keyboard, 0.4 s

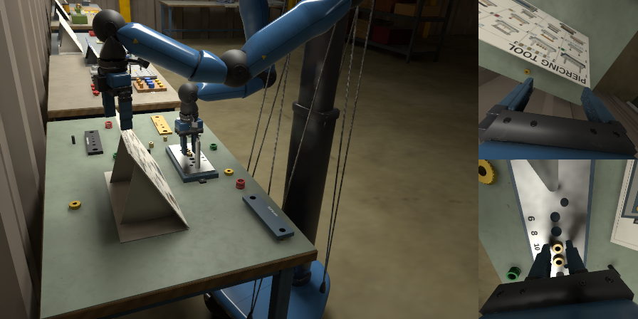R -157 639 1347, 0 100 0, -87 0 -49, 31. L -290 365 941, 0 100 0, 61 0 -79, 94. Base. Camera 691, 2 44 90, 100 -5 0

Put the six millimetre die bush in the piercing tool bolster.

R> a36 r36 w9 i3 l7
